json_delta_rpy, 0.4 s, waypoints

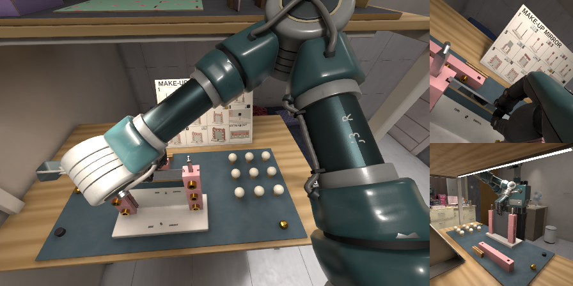R 430 58 217, 8 -3 -100, 97 -25 8, 0, tips 16 39 124, 24 52 126, 7 52 125, -10 43 56, -22 42 51. Base. Head -17 45. Camera 132 -25 593, 68 -21 -71, -29 -96 0

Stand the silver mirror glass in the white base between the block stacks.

{"arm": {"position": {"x": 0.0, "y": -0.2, "z": -11.7}, "rotation": {"roll": -0.1, "pitch": 0.0, "yaw": -0.4}, "thumb": {"thumb_x": 2.5, "thumb_y": 18.0, "thumb_z": -7.3}, "index": {"index_x": -3.0, "index_y": -10.6, "index_z": -4.1}, "middle": {"middle_x": -1.5, "middle_y": -8.0, "middle_z": -4.4}, "ring": {"ring_x": -0.2, "ring_y": -0.6, "ring_z": 0.4}, "little": {"little_x": 0.8, "little_y": -0.7, "little_z": 0.9}}, "base": {"forward": 0.0, "left": -0.1, "turn_left": 0.0}}
